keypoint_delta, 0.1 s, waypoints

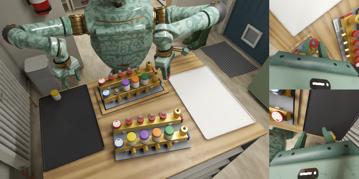R -325 643 577, 1 100 0, -64 1 -77, 55. L 125 623 591, 16 98 -9, -48 -1 -88, 28. Base. Camera 767, -3 78 63, 100 4 0

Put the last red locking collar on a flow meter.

R445516500502500497493499505 L448484536514502528486501480 B500499500
